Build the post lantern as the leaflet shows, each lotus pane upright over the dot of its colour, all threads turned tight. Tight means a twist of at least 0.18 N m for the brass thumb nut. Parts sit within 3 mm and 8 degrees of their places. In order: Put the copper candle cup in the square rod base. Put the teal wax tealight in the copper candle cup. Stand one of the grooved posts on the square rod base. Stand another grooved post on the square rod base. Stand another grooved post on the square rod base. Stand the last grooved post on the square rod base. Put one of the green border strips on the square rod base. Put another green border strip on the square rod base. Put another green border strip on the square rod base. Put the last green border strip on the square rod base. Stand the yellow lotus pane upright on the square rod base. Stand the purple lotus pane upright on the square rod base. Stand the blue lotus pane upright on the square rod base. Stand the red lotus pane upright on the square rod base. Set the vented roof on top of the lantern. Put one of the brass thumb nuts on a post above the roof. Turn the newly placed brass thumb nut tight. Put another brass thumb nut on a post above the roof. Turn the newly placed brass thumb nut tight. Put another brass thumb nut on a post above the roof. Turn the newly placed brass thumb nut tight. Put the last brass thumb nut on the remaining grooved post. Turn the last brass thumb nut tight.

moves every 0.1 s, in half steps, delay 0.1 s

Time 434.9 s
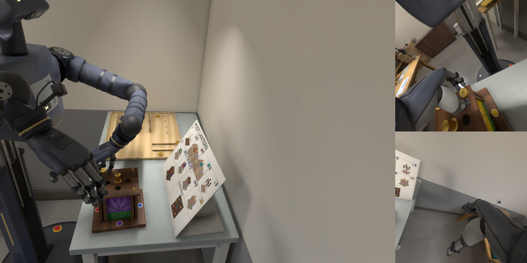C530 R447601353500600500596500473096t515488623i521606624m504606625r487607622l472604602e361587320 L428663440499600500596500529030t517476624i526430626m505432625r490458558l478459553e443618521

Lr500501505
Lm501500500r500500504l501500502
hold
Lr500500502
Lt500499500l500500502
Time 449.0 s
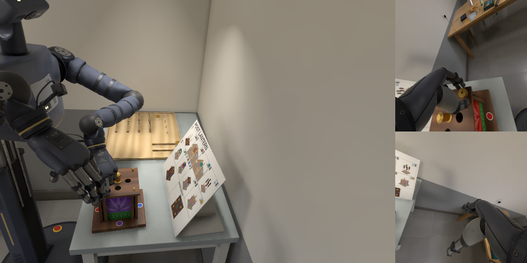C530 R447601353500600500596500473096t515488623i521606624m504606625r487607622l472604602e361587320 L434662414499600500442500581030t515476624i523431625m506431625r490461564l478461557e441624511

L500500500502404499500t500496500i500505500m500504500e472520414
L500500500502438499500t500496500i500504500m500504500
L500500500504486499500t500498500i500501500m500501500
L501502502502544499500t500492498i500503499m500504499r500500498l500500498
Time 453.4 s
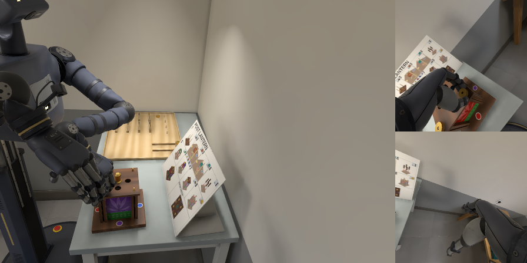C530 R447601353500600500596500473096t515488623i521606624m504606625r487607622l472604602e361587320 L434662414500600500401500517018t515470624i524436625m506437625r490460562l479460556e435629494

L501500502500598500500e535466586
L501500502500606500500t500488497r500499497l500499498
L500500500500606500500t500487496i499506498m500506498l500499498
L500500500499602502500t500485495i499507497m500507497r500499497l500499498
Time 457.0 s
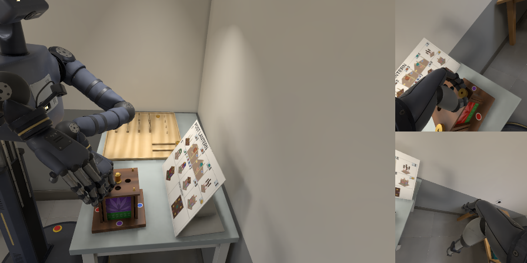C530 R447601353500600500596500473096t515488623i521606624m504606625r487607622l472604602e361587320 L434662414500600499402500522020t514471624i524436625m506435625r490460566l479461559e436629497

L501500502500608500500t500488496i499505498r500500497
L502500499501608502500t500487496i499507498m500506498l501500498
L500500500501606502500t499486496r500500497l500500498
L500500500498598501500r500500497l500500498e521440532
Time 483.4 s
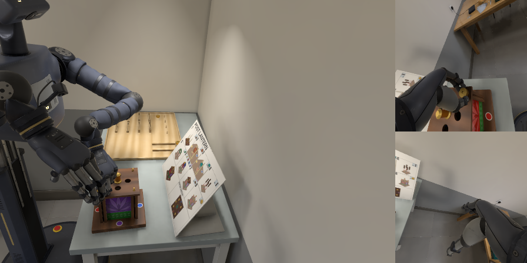C530 R447601354500600500596500473096t515488623i521606624m504606625r487607622l472604602e361587320 L435663414500600501440499580018t517469624i523435625m506437624r490459558l479459552e441623509

L498498499499594502500t497496499m501500500r500498499e519448532
L502500499499584502500t497496499i500502500m500503499
L504500501498580501500t496495499
L502500501498580501500i500501500
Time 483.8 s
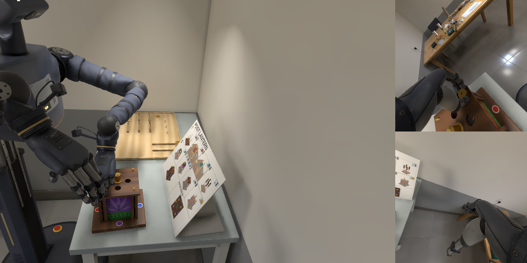C530 R447601353500600500596500473096t515488623i521606624m504606625r487607622l472604602e361587320 L434663414500600501495499600020t517471624i523437624m506435625r490457556l478459551e445613517

L500500500499578502500t498496499i500501500m500502499
L499498498498552501500t500499500m500501500
Lt500501500i500499500m500499500
L500500500500504500500t499501500i500498500m500497501
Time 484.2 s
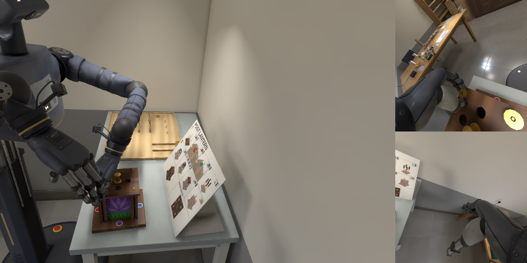C530 R447601353500600500596500473096t515488623i521606624m504606625r487607622l472604602e361587320 L434663414500600499546501589021t517472625i523437625m506436625r490457556l478459551e445612514

Lt499502499i500496500m500495500
Lt499503499
hold
Li500499500m500499500r500501501l500501501
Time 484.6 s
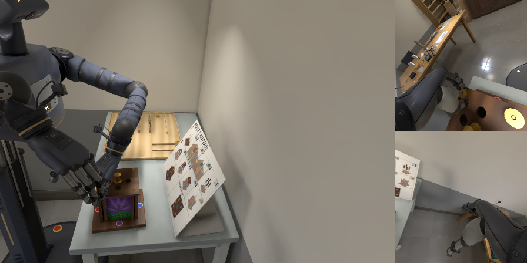C530 R447601353500600500596500473096t515488623i521606624m504606625r487607622l472604602e361587320 L435663414500600499546501589028t516475624i523433625m506431625r490457556l478459551e445612513

L498500501i500499500m500499500r500502504l500501504
Li500498500r500501504l500501503
Lr500503504l501501506
Lr500501505
Ll501501504
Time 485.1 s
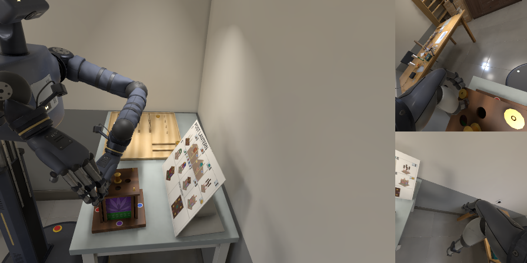C530 R447601353500600500596500473096t515488623i521606624m504606625r487607622l472604602e361587320 L434663414500600499546501589030t516475624i523431625m506430625r490459560l478460555e445612513

Lr500499503l500500502
hold
Lr500500502
L502500501
L502502501t499499500i500502500m500503500
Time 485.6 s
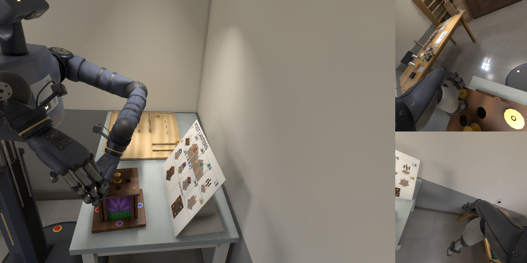C530 R447601353500600500596500473096t515488623i521606624m504606625r487607622l472604602e361587320 L434663414500600499546501589030t516475624i523431625m506430625r490460566l479461560e445612513

L502502501t499497500i500504500m500504500
Lm500504500
Li500504500m500504500
Lt500497500i500504500m500504500
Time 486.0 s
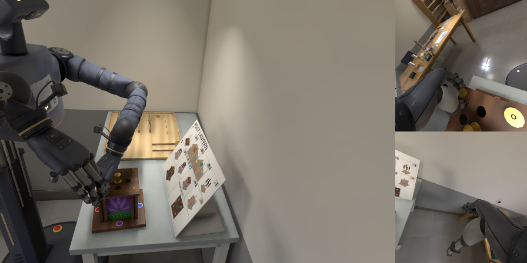C530 R447601353500600500596500473096t515488623i521606624m504606625r487607622l472604602e361587320 L435663414500600499546501589024t515473624i523434625m506434625r490460566l479461560e445612513

Li500504500m500504500
Li500499500m501500500
Lt501493498i499504499m500504498r500500499l500500499
Lt502481494i499509497m499509496r500500497l500500497
Lt503471489i498515495m499514494l501500497
L500498500502502499500t503473490r500500497
L498498501502520499500t504473490i498515495m500514494r500500497l501499498
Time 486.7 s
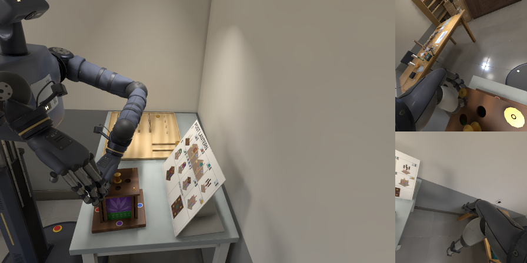C530 R447601353500600500596500473096t515488623i521606624m504606625r487607622l472604602e361587320 L435663414500600500546500589017t514470623i524437625m506438625r491460564l479461557e445612513

L498498501500540500500l500500498
L498498501500550500500t503475491m499513495r500500497l500500498
L499498502501552502500t502474490r500500497l500500498e497496457
L497500503501554502500t500473489i497516494l500499498
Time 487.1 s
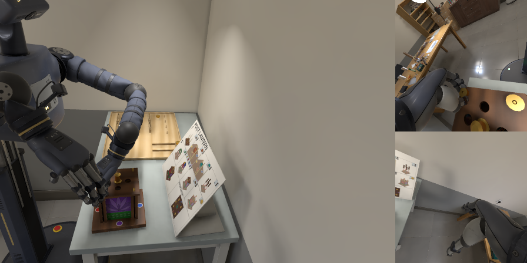C530 R447601353500600500596500473096t515488623i521606624m504606625r487607622l472604602e361587320 L435663414500600500566500575016t517469624i524437625m506440624r491460561l479460555e445613508

L497500503502554499500i497517494r499499497l500499498
L497498503500552500500l500499498
L497498503500550500500
L497498503500534500500t496474489r500499499l500499499
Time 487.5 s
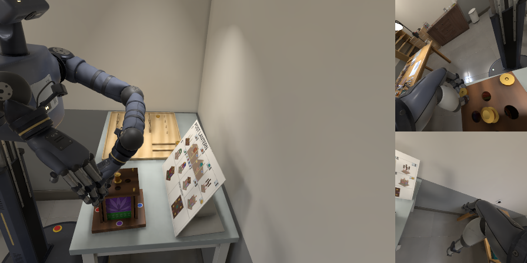C530 R447601353500600500596500473096t515488623i521606624m504606625r487607622l472604602e361587320 L435663414500600500590500544014t520468624i524437625m505441624r490459558l479459552e443612498

hold
Lt493474489r500498499
hold
hold
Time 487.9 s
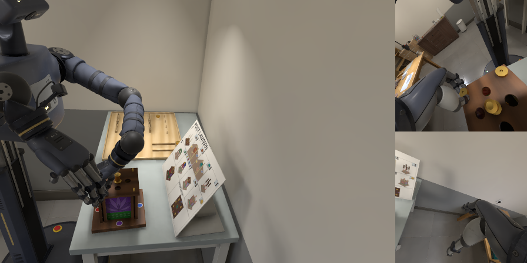C530 R447601353500600500596500473096t515488623i521606624m504606625r487607622l472604602e361587320 L435663414500600500595500530014t521468623i524437625m505442624r490458557l478458551e442612494

L499500502500500500500
Lt492474489m501509495
hold
hold
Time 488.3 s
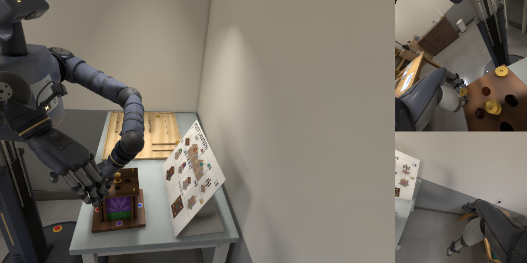C530 R447601353500600500596500473096t515488623i521606624m504606625r487607622l472604602e361587320 L435663414499600500595501531014t519468624i524437625m505441624r490458556l478458551e442612494

Lt497478491i498515495m500509496
Lt497489497i499507498m500504498
Lt501500500i499500500m500499500
Lt500502500i499498500m500498500
Lt500502500i500497500m500497500
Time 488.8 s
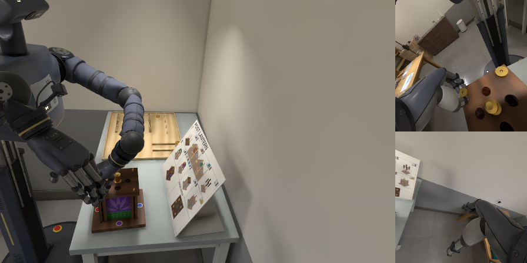C530 R447601353500600500596500473096t515488623i521606624m504606625r487607622l472604602e361587320 L435663414499600500595501531017t519470624i524436626m504440624r490458556l478458551e442612494

Lt500503500i500496500m500496500
L500500500t498505500i500495500m501492500r500502502l500501501
Lt497505500i500497500m501491501r500502506l500500503
Lm502494501r500500505l500501504
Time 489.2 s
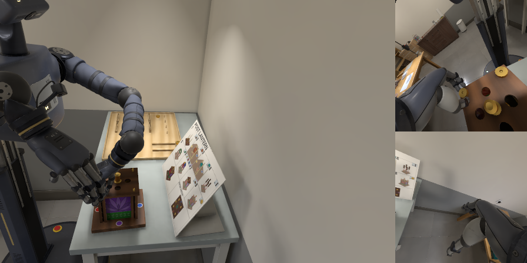C530 R447601353500600500596500473096t515488623i521606624m504606625r487607622l472604602e361587320 L435663414499600500595500530027t518474624i524431625m505433624r490459557l478459552e442612494

Lm501498501r500500503l501503504
L500498500500498500500t499500500m501501500r500500502l501502504
L501498502502470499500m500501500r500500502l501501504
L501500504501428498500r500500502
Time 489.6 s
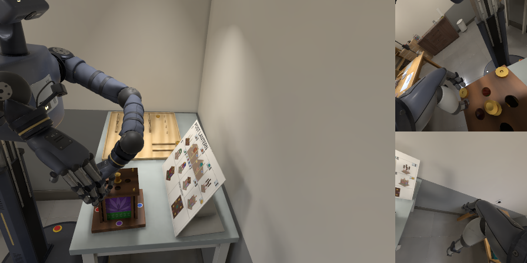C530 R447601353500600500596500473096t515488623i521606624m504606625r487607622l472604602e361587320 L435663414499600500595500531032t516476624i524430625m506430625r490459562l479461556e442612494

L499500504499404498500r500500502e515504591
L499498504498402501500r500500502l500500501
L499498502498426501500
L498498499498464501500r500501501
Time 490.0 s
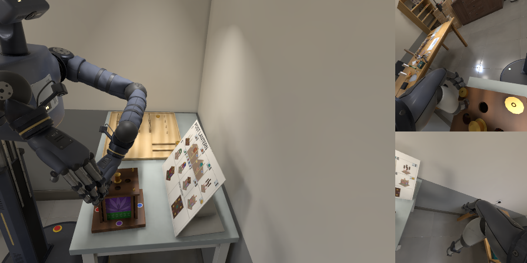C530 R447601354500600500596500473096t515488623i521606624m504606625r487607622l472604602e361587320 L435663415500600501554499584031t516476624i524430625m506430625r490459565l479461559e445613510

Lr500501501
L499502498
hold
hold
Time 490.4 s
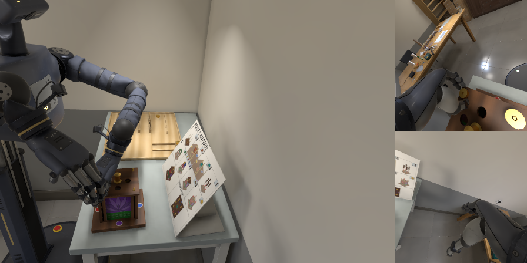C530 R447601353500600500596500473096t515488623i521606624m504606625r487607622l472604602e361587320 L435663414500600501546500589031t516476624i524430625m506430625r490460566l479461560e445612513

hold
hold
Lt499497501i500505500m500504500
Lm500505500
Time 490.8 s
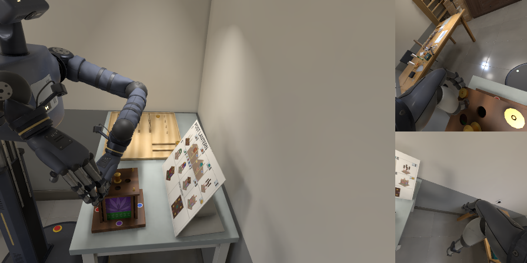C530 R447601353500600500596500473096t515488623i521606624m504606625r487607622l472604602e361587320 L435663414500600500546500589031t516476624i524430625m506430625r490460566l479461560e445612513

Lt500496500i499506500m500505500
Lt500494500i499506500m500505500
Lt500494500i500506500m500505500
Lt500498500i500501500m500501500
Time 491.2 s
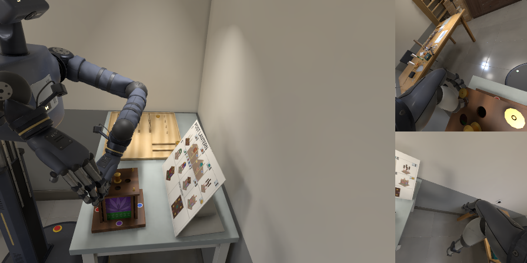C530 R447601353500600500596500473096t515488623i521606624m504606625r487607622l472604602e361587320 L435663414500600500546500589021t515472625i524436626m506436626r490460566l479461560e445612513

Lt501489497i499506498m500505498r500500499l500500499
Lt502477492i498511496m499510495r500500497l500500497
Lt503469487i497516494m499515493l501500497
L501498502500506500500r500500497
L499498502500512500500t503470487i497517493m500516493r500500497l501499497
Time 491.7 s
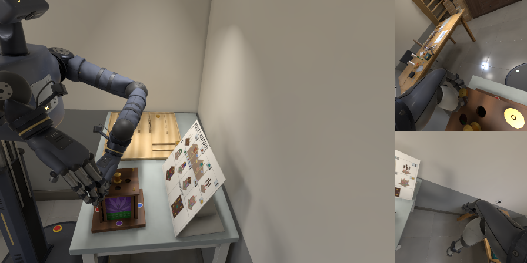C530 R447601353500600500596500473096t515488623i521606624m504606625r487607622l472604602e361587320 L435663414500600501546500589016t515469624i524438626m505437625r490460563l479461557e445612513

L498498501500514500500t503471488i497518493
L498498501500514500500t502474490i498516494m500514494r500500497
L498498501500514500500t501471488i498517494m500515493r500500497l500500498
L499498502500514500500t501470487l500500498
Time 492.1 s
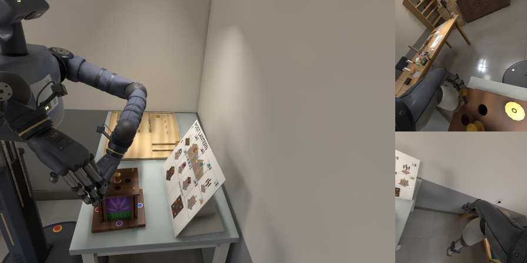C530 R447601353500600500596500473096t515488623i521606624m504606625r487607622l472604602e361587320 L435663414500600500555500583016t517469624i524438625m506438625r490460560l479460554e445613512

L499498502500514500500r500499498l500500498
L499498502500514500500t500470487l500499498
L499498502500514500500
L499498502500514500500t498471488r499499499
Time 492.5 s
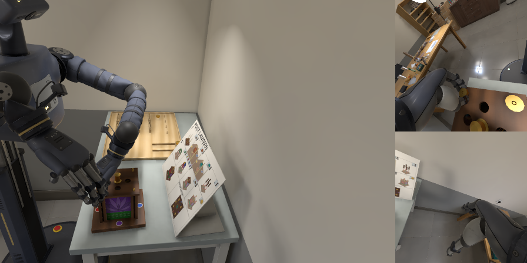C530 R447601353500600500596500473096t515488623i521606624m504606625r487607622l472604602e361587320 L435663414500600500563500577016t518469624i525438626m507438625r491459558l479460552e445613510

L499498502500514500500
L499498502500516500500e501494487
L499498502500516500500r500499499l500499500
L499498502500516500500
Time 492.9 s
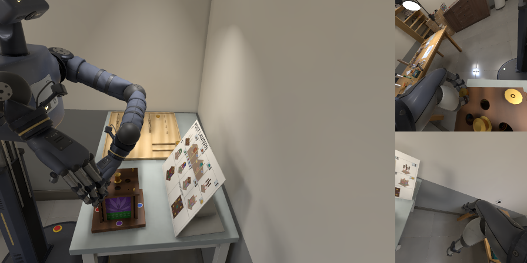C530 R447601353500600500596500473096t515488623i521606624m504606625r487607622l472604602e361587320 L435663414500600500571500570016t519469624i525438626m507438625r490459557l478459551e444613507

L499498502500514500500t496471488m499514494r500498499
L499498502500514500500
L499498502500516500500
L499498502500516500500t495471488
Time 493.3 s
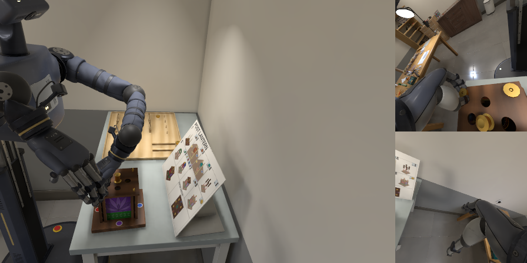C530 R447601353500600500596500473096t515488623i521606624m504606625r487607622l472604602e361587320 L435663414500600500578500563016t519469624i525438626m506439625r490457556l478458551e444613505

L499498502500514500500
L499498502500514500500
L499498502500516500500t494471487
L499498502502516499500
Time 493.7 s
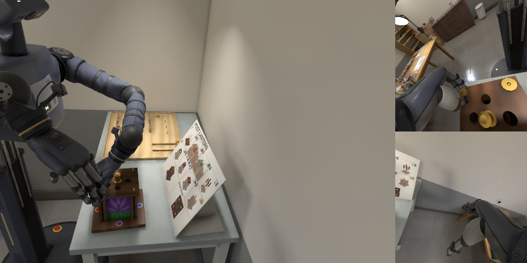C530 R447601353500600500596500473096t515488623i521606624m504606625r487607622l472604602e361587320 L435663414500600500583500556016t519469624i525438626m506439625r490457556l478458551e444613502

L498498501502516499500
L499498502500514500500t493471487
hold
L500498500500504500500
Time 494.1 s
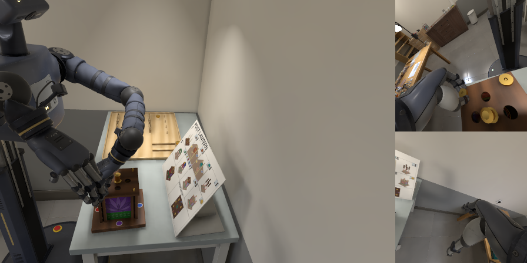C530 R447601353500600500596500473096t515488623i521606624m504606625r487607622l472604602e361587320 L434663414500600500589500546015t519469624i525438626m506439625r490457556l478458551e443613499

Lt492471487
hold
Lt497478492i497511496m500511495
Lt497492498i499504499m500504499
Lt500501500i500499500m500499500
Lt500502500i500498500m500498500
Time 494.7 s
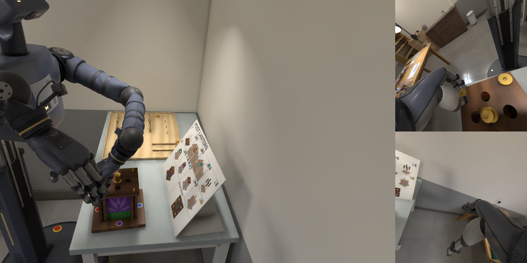C530 R447601353500600500596500473096t515488623i521606624m504606625r487607622l472604602e361587320 L434663415499600500589500545016t519469624i525439626m505438625r490457556l478458551e443613499

Lt499503500i500497500m500497500
Lt499503500i500496500m500496500
Lt497507500i500492500m501493500r500502503l501502502
Lt497505500i499494500m501495500r500501503l500501503
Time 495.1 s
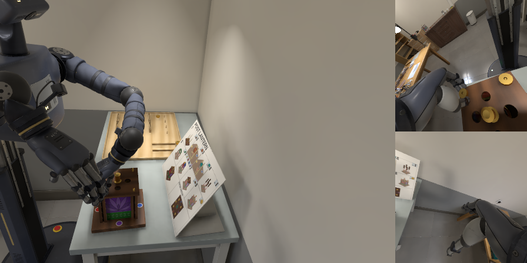C530 R447601353500600500596500473096t515488623i521606624m504606625r487607622l472604602e361587320 L435663414500600500589500545023t519473625i525435626m505435626r490457556l478458551e443613499

Lt497503500r500502506l501502506
Lt498500500r500501504l500501505
Li499500500l500500503
Lr500500502l500500502
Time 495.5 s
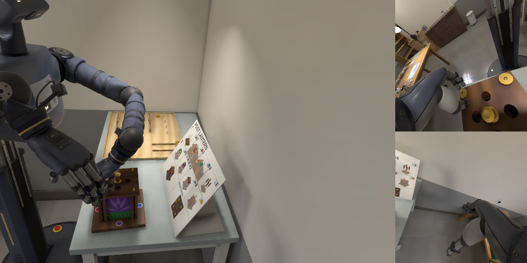C530 R447601353500600500596500473096t515488623i521606624m504606625r487607622l472604602e361587320 L435663414500600500589500545033t516477625i524429626m506430626r490459562l479461557e443613498

Lr500500502
Lr500500502
Lr500500502l501500501
L498496501t500501500m500499500
L498476501
L501456504500498500500r500501501e509472510
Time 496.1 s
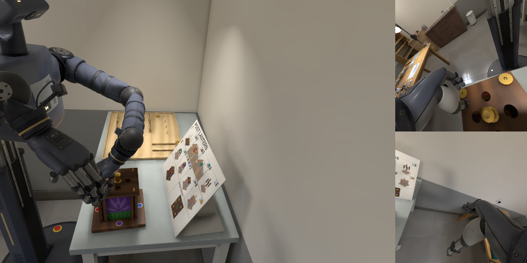C530 R447601353500600500596500473096t515488623i521606624m504606625r487607622l472604602e361587320 L434663414500600500589500545033t515477625i523429626m506430626r490459565l479461559e443613499

L504446522500488500500
L505448542500478500500e518464563
L505458569500470500500e516468595
L508474589500466500500
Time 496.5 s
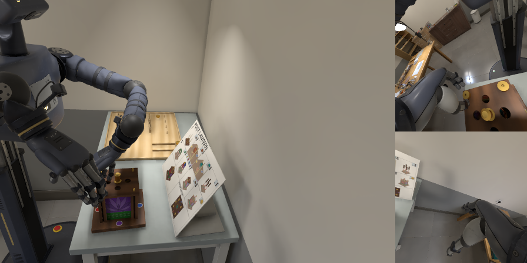C530 R447601353500600500596500473096t515488623i521606624m504606625r487607622l472604602e361587320 L435654417500600500586500550034t515478625i523429626m506429626r490460566l479461559e446606506

L508486595500462500500
L508492593500462500500
L508498589500464500500
L508502587501464502500e470494607
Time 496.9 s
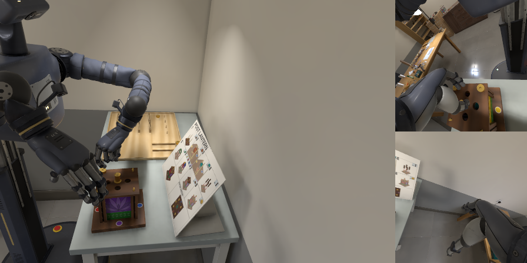C530 R447601353500600500596500473096t515488623i521606624m504606625r487607622l472604602e361587320 L437648438501600500567499574034t515478625i523429626m506429626r490460566l479461559e446604532

L507502585501464502500e463488605
L509502584500464500500
L509504582500462500500
L506506581500462500500
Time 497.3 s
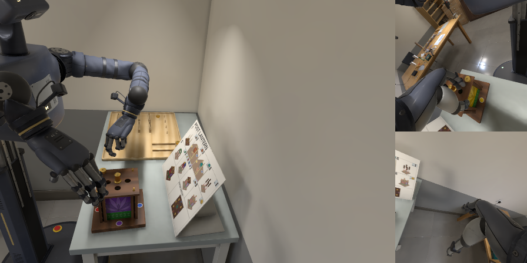C530 R447601353500600500596500473096t515488623i521606624m504606625r487607622l472604602e361587320 L439648457500600500545500589034t515478625i523429626m506429626r490460566l479461559e437602555

L506506579500464500500
L507506577502464501500
L507508577502464501500
L507508575500464500500e428484566
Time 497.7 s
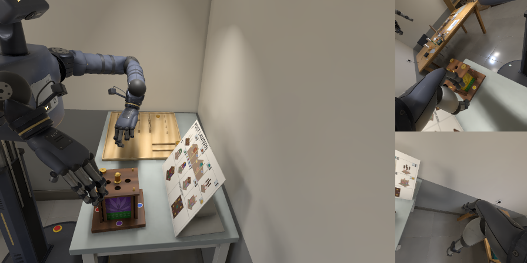C530 R447601353500600500596500473096t515488623i521606624m504606625r487607622l472604602e361587320 L440650474500600500518500598034t515478625i523429626m506429626r490460566l479461559e424602573

L507508575500464500500
L507506575500464500500
L507508575500462500500
L506508573502462499500
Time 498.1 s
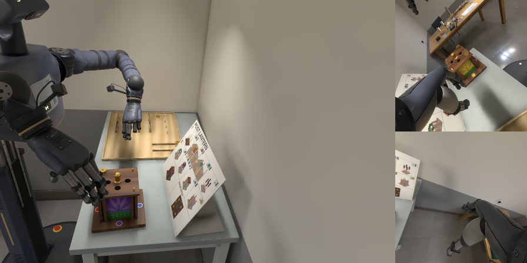C530 R447601353500600500596500473096t515488623i521606624m504606625r487607622l472604602e361587320 L442651491500600500490500600034t515478625i523429626m506429626r490460566l479461559e407599586

L508508572502464499500
L508508572500464500500
L506508573500464500500
L506508573500464500500
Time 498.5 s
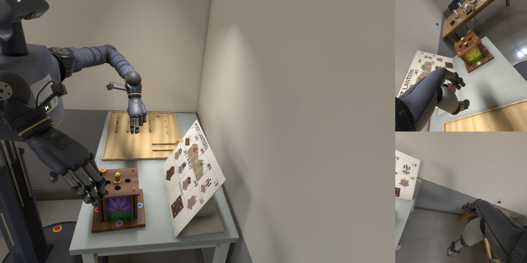C530 R447601353500600500596500473096t515488623i521606624m504606625r487607622l472604602e361587320 L443653507500600500463500593034t515478625i523429626m506429626r490460566l479461559e390596594

L508508570500464500500
L508510570502462499500
L506510571502462499500
L506508571500464500500
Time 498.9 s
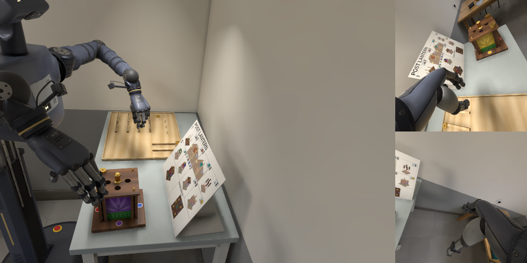C530 R447601353500600500596500473096t515488623i521606624m504606625r487607622l472604602e361587320 L445655522500600500438500579034t515478625i523429626m506429626r490460566l479461559e376592597

L506508573500464500500
L506508573500462500500
L508510572502462499500
L508510572502464499500
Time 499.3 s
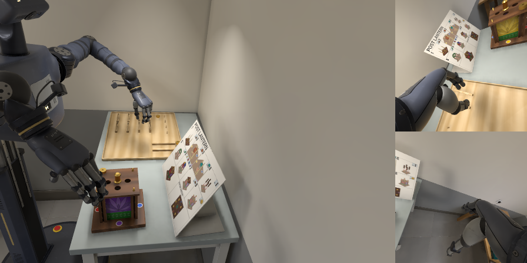C530 R447601353500600500596500473096t515488623i521606624m504606625r487607622l472604602e361587320 L446657538500600500419500558034t515478625i523429626m506429626r490460566l479461559e365588598

L508508570500464500500e465494501
L506510573500464500500
L506510573502464499500
L506510573502462499500
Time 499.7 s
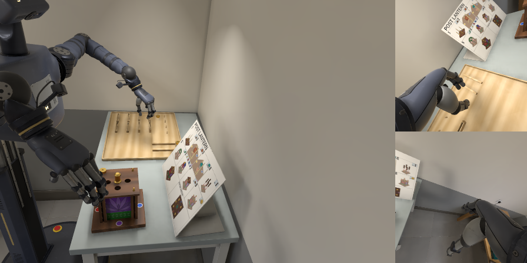C530 R447601353500600500596500473096t515488623i521606624m504606625r487607622l472604602e361587320 L448659554500600500406500534034t515478625i523429626m506429626r490460566l479461559e358586598

L508510572500462500500
L506512573500462500500
L507512575502464499500
L507512575502464499500
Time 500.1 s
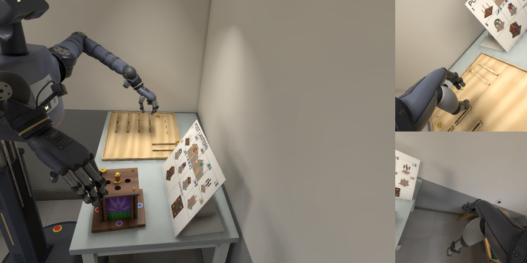C530 R447601353500600500596500473096t515488623i521606624m504606625r487607622l472604602e361587320 L449662570500600500400500506034t515478625i523429626m506429626r490460566l479461559e354585597

L507514575500462500500
L507514577500462500500
L507514577502464499500
L507516577502464499500
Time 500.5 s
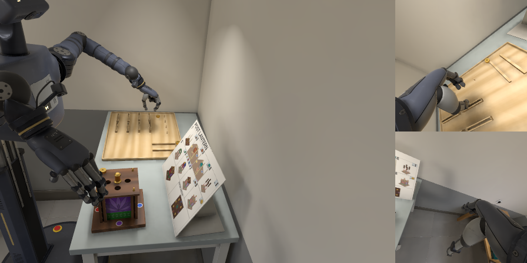C530 R447601353500600500596500473096t515488623i521606624m504606625r487607622l472604602e361587320 L451664586500600500402500478034t515478625i523429626m506429626r490460566l479461559e354585597

L507520577500464500500e511512503
L508522579500462500500
L508524580502462499500
L506528581502464499500
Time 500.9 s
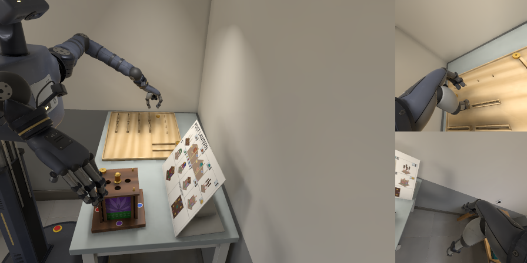C530 R447601353500600500596500473096t515488623i521606624m504606625r487607622l472604602e361587320 L452669603500600500412500452034t515478625i523429626m506429626r490460566l479461559e357587598

L508534580502464499500
L508538580500462500500
L507548577500462500500
L508556570502464499500
